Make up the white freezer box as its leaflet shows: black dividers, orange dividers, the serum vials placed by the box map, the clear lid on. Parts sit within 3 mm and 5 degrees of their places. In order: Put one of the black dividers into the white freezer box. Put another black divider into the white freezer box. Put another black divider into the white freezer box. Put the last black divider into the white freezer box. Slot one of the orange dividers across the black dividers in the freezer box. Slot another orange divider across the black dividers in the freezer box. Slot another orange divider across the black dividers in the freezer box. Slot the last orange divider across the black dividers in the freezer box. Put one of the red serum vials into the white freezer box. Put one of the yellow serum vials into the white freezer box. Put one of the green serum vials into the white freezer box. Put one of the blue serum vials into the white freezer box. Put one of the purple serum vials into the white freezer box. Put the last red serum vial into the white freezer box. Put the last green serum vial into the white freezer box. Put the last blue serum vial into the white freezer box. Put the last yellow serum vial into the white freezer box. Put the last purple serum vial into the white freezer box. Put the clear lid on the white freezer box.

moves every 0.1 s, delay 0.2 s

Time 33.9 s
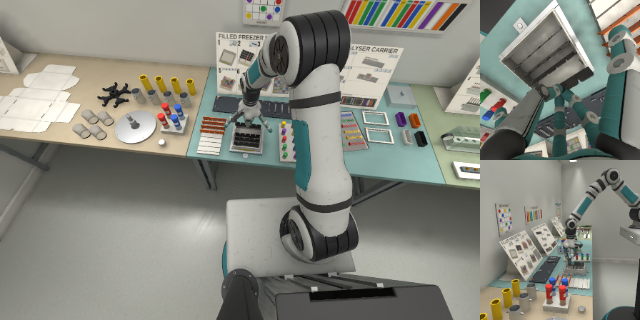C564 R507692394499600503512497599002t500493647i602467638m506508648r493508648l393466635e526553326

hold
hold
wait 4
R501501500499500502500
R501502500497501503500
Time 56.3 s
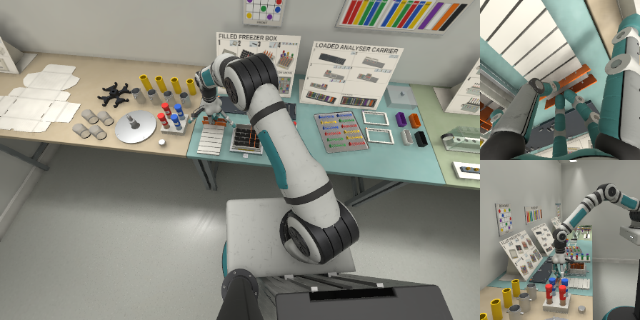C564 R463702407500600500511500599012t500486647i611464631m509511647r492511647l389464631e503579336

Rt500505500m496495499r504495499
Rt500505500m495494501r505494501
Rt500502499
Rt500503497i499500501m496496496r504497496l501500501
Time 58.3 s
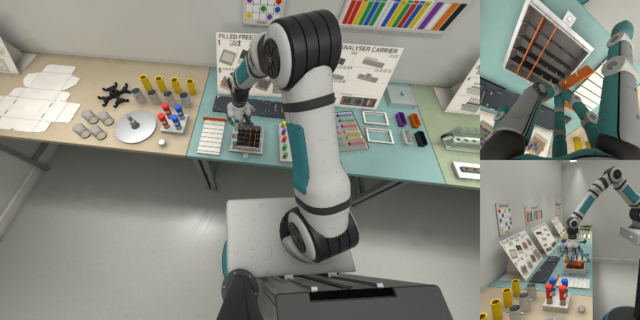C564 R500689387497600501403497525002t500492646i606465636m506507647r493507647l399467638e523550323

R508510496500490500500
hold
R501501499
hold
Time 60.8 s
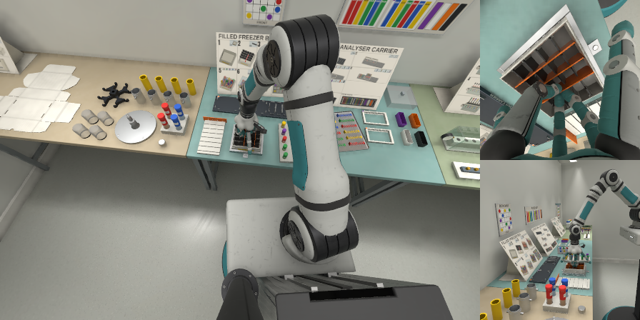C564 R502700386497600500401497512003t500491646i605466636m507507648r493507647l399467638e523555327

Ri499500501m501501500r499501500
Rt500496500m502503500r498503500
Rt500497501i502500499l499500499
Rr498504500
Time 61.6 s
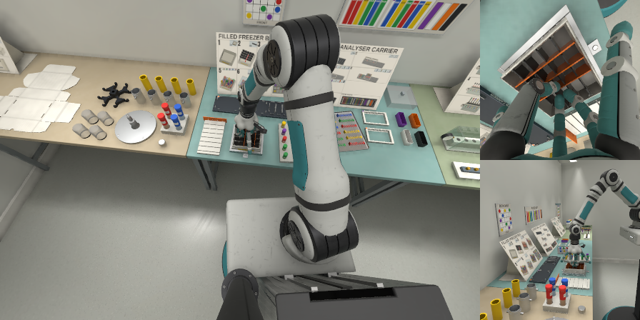C564 R503699386497600501401497512013t500487647i605466636m509511647r490512647l398467637e523555327

R487484510499519500500i505498496m499500499r501499500l495498496
R473487520500533500500l494498496
R463493527500541499500i504499496r501500500l495498497
R458497530499543499500t500499500r501500500l496499497
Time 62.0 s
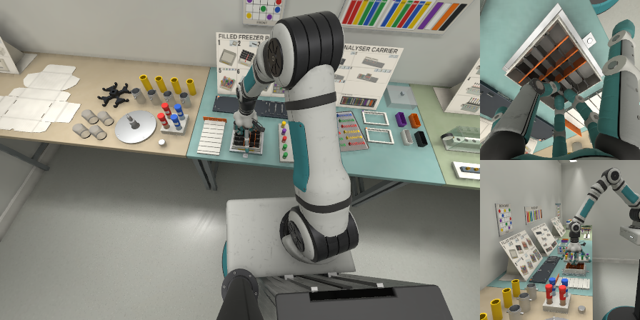C564 R498694389497600501405497532012t500487647i608465634m509511647r491512647l394466634e521554326

R456499532499544500500i504499496l496499497
R456499532500544500500i504499496
R458501530500544500500i504499496l496499496
R462503528500543501500l498499498
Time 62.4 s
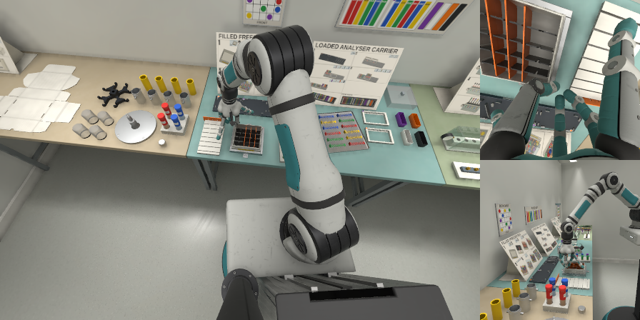C564 R480693402500600501443499582012t500486647i608465634m508511646r491512647l390464632e512565332

R471508522500537501500
R481512514500530501500l498499498
R491513506500519501500l499500499
R498510501500509501500i504498497
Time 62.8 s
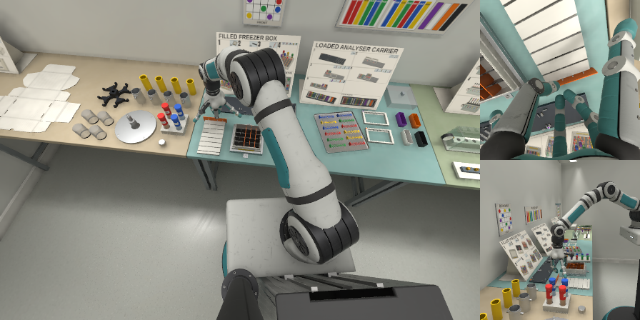C564 R464697413500600500502500600012t500486647i608465634m508511646r492512647l388464630e505579337

R501505499501503500500
R501501499501501500500
R501499499i503499497
hold
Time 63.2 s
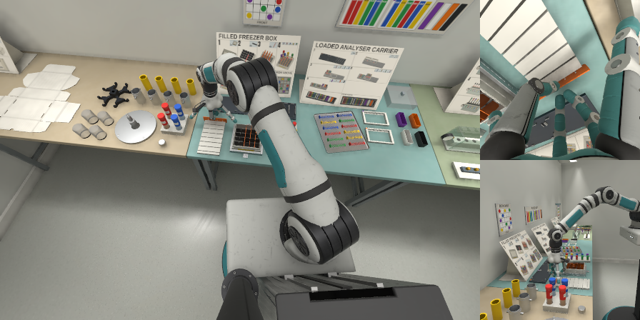C564 R463700414500600500511500599012t500486647i610464631m508511646r492512647l387464629e504582338

hold
R502503499
R502507499t500502500m499499500r501499500
R502509499t500505500m497496500r503496500
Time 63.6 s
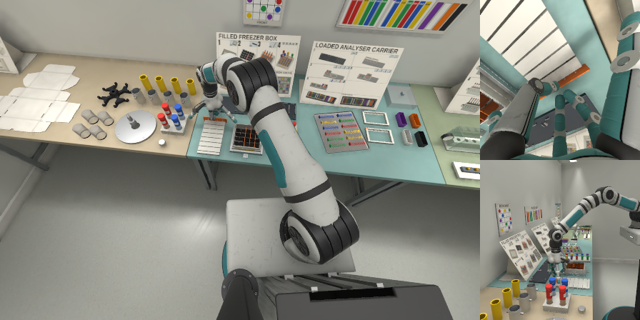C564 R464701414500600500511500599012t500486647i612463629m508511646r492512647l387464629e504582338

R502507499t500505500
Rt500505500m497496500r503496500
Rt500505500m496495501r504495501
Rt500505500m495495502r505494502
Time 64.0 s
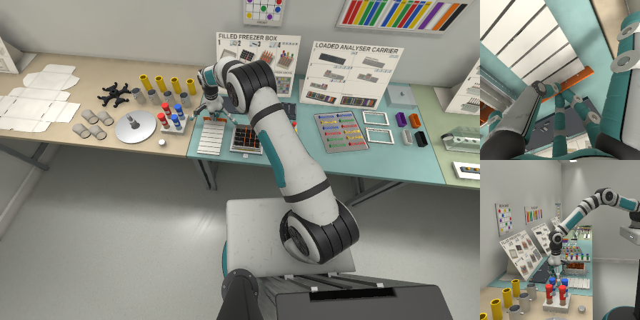C564 R464704414500600500511500599005t500491647i612463629m507508647r493508647l387464629e504584338

Rt500502498m496496499r504495499
Rt500503497i496501503m496497495r504497495l504501503
Ri494502505l505501505
R500498499i494502505r503498495l506502505
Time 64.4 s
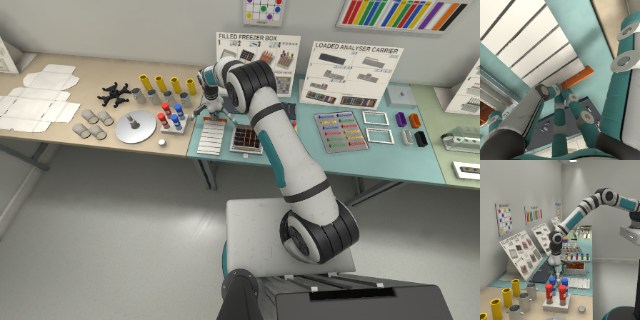C564 R464704414500600500511500599002t500491647i612464630m506506650r494506650l388464630e504584339

R500490499500498500500l506502505
R502481498500494500500i496502503m497497497l505502504
R508472494501481501500i496502503l505501504
R515468488501466500500i496501503l504501503
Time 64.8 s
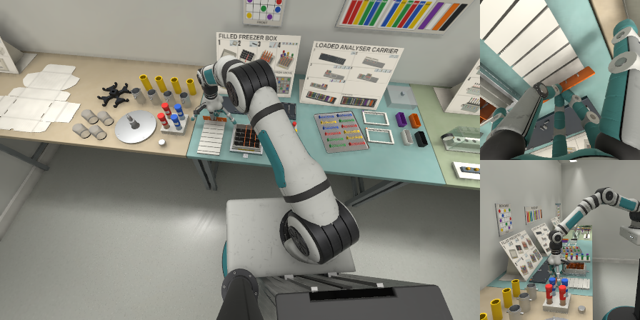C564 R464700414500600500507500600002t500493646i606466635m506507648r493508648l394466635e504582337

R523471481501458500500
R530479474500456500500
R536487469500456500500
R539493465501456500500
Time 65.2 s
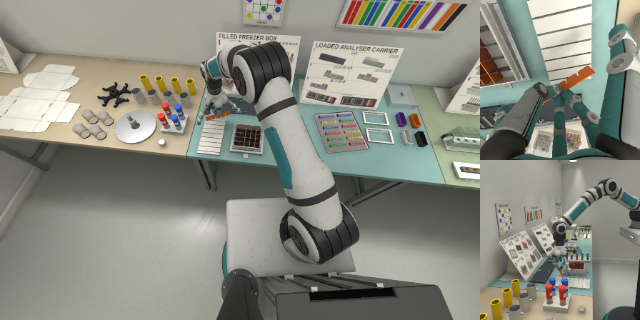C564 R473689407499600502452498588002t500493646i602467638m507507647r493508647l398467638e510566331

R542497463501457501500
R541500464500458501500
R534504471500463500500
R525508479500469500500
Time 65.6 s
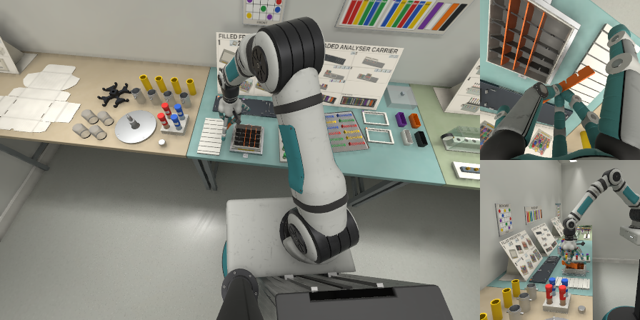C564 R491688391496600502407496536002t500493646i602467638m507507647r493508647l398467638e519553324

R514510488500480500500
R505509495499490499500
R501505498
R501501499500499500500
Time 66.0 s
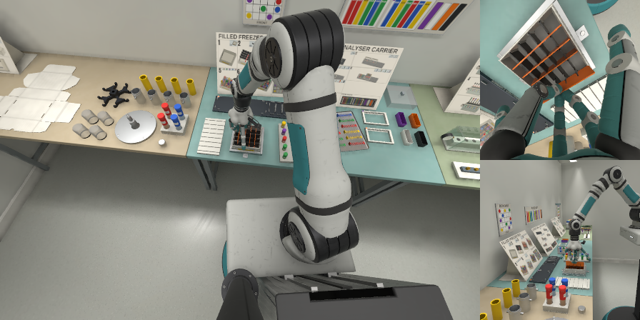C564 R496692386496600500401496512002t500493646i602467638m507507647r493508647l398467638e521552324

hold
hold
hold
hold
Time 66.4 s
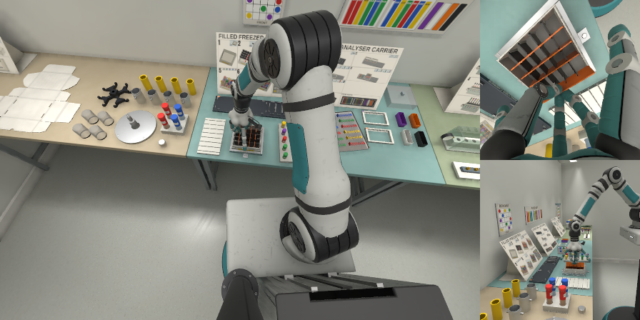C564 R496692386496600500401496511002t500493646i602467638m507507647r493508647l398467638e521552324

hold
R501501500
R501503501500501499500
R501505501
R501505500
R501507499
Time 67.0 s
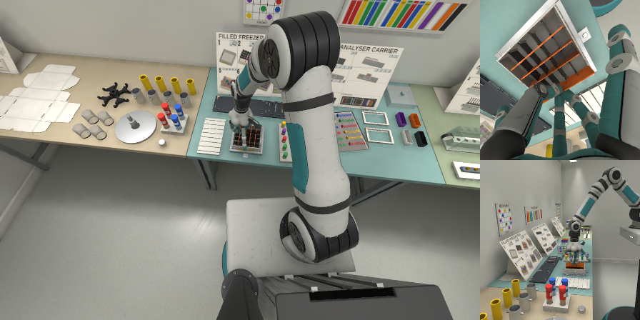C564 R496694387497600500401497512002t500493646i602467638m507507647r493508647l398467638e521553325

R501509499
R501510499
R501509499
R501505499
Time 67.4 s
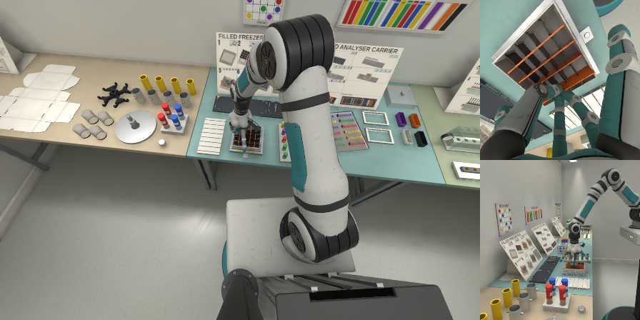C564 R496698387497600500401497512002t500493646i602467638m507507647r493508647l398467638e520555327

R501502499
hold
hold
Rt500501499m498499499r502499499
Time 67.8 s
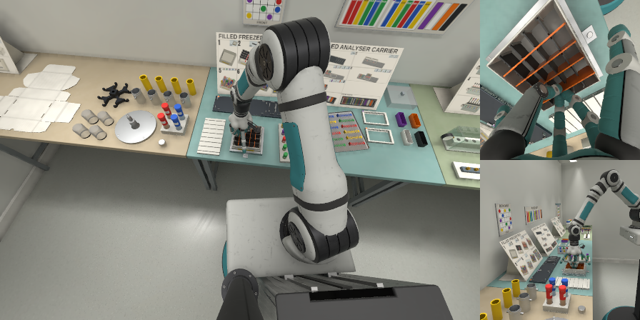C564 R496700387497600500401497512002t500493646i602467638m507507647r494507647l398467638e520556328

Rt500501500m499500500r500500501
R501499499t500499500m500501500r500501500
Rm501501500r499501500
Rt500499500
Rt500498500m501501500r499502500
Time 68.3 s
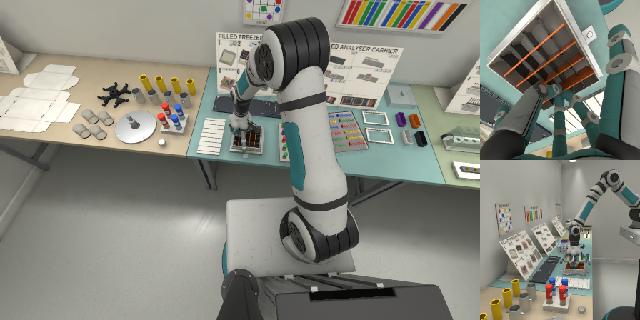C564 R496699387497600500401497512004t500491647i602467638m507508648r493508648l398467638e520556328

Rt500495500m502503500r497504500
Rt500496500r497505500
hold
Ri503499498r499502500l497499498
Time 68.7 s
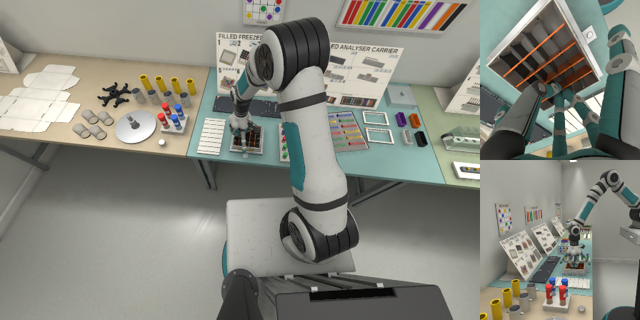C564 R496700387497600500401497512011t500487646i602467638m509510647r491510647l398467638e520556328

Ri506498495m499501500r501500500l494498495
Ri506498496
R501497499t500497500i506498495m501502499r500501500l494498495
R502490499501501500500t500494500i505499496m503505499r497504500l495498496
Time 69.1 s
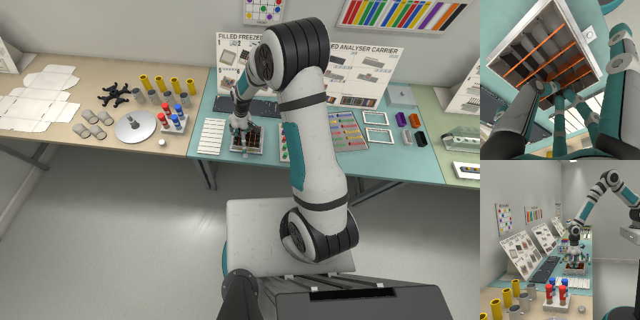C564 R496700387497600500401497512013t500487647i605465635m509511647r491512647l395466636e520556328

R506483499501507500500t500492500i503499497m504506500r496505500l495499496
R517479497500521500500m503505500
R530481495499532500500t500497500l498500498
R542488495499536500500i504499496
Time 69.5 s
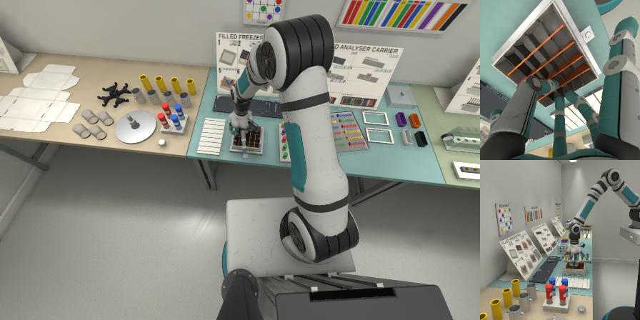C564 R500694386498600501403498526025t500479647i609464633m512516647r488516647l388464630e523552324

R549495495500537500500
R552498494500537499500
R552499493499536499500
R551499494499536499500
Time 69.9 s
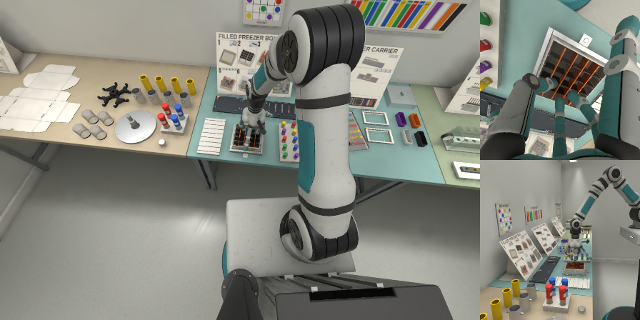C564 R519691385499600502431498572027t500479647i610464632m513518646r487517647l387464629e532548322

R551499494499536500500
R550500494500535500500
R545502494500533499500
R535506496499529499500
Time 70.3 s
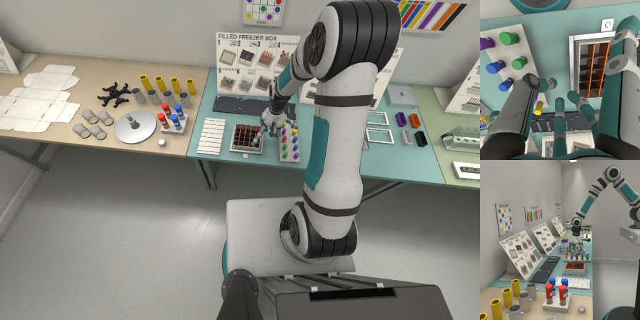C564 R540691383499600501477499597027t500479647i610464632m513518646r487517647l387464629e542546321

R523509497499522500500
R511510498500513500500
R503507499500505499500
R500503499
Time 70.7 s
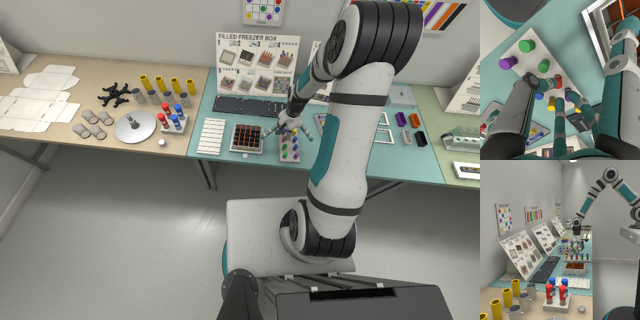C564 R551694382499600500511500599027t500479647i610465632m513518646r487517647l387464629e547548323

hold
hold
hold
hold
R500500499
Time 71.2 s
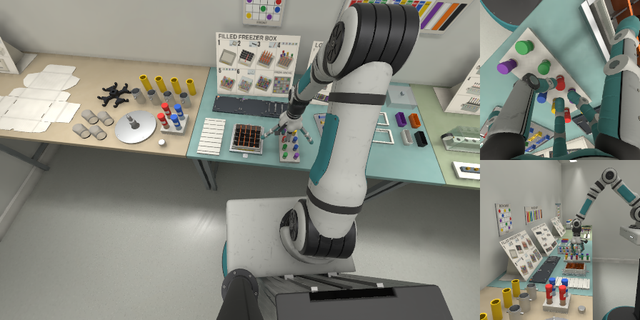C564 R551695382500600500511500599027t500479647i610464632m513518646r487517647l387464629e546549324

hold
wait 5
R500505499t500503500i503499497m498497500r503497500
R500510499t500505500m497496500r504496500
R501511499500500501500t500505500r504495500
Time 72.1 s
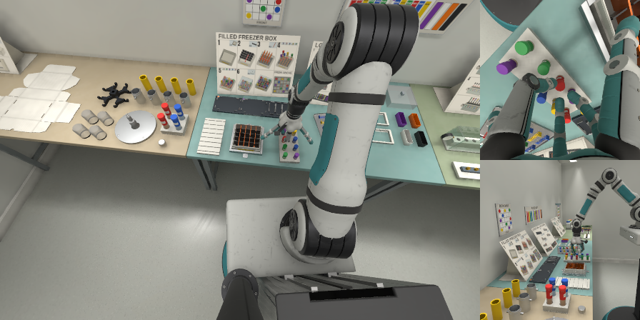C564 R550696382500600500511500599026t500479647i610464632m512517647r487517647l387464629e546549325

R501508499t500505500m497496500r504495499
R501505499t500505500m497496500r504495499
Rt500501500m500499500r501498499
Rt500504498i502499498m498498498r502496498l502500502
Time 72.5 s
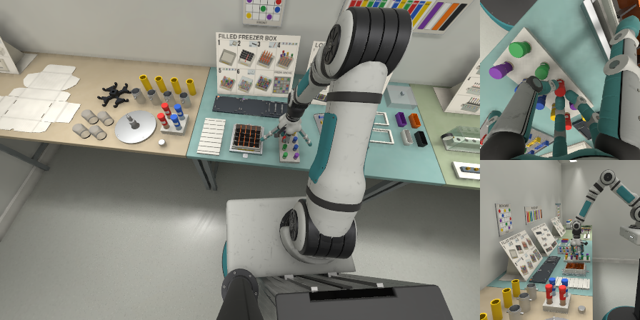C564 R550700381500600500511500599017t500483647i610465632m510514647r491513647l387464629e547551327

Rt500504497i499500500l505501504
Ri499500501r502497498l506502505
Ri499501501l506502505
R500498499l505502504
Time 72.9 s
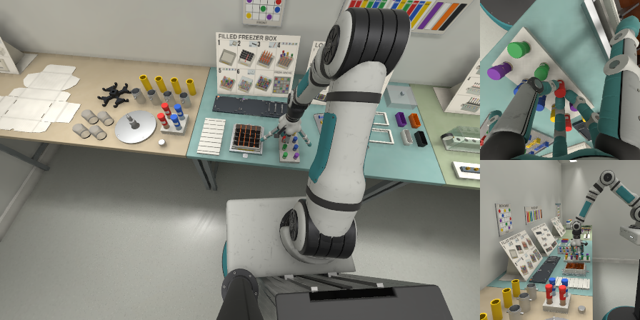C564 R551700382500600500511500599016t500484647i607465634m510513647r491513647l391465632e547552327

R500491499
R499481499i499500501m499498499l504501503
R493469501
R483463505
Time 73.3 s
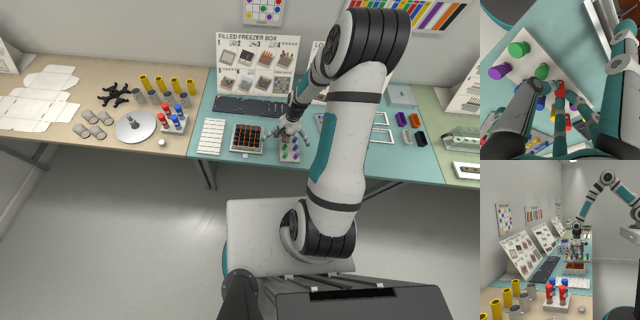C564 R550698381500600500511500599016t500484647i608466634m510514647r491513647l395466636e547549324

R468468510
R456479514
R449490516
R448496517
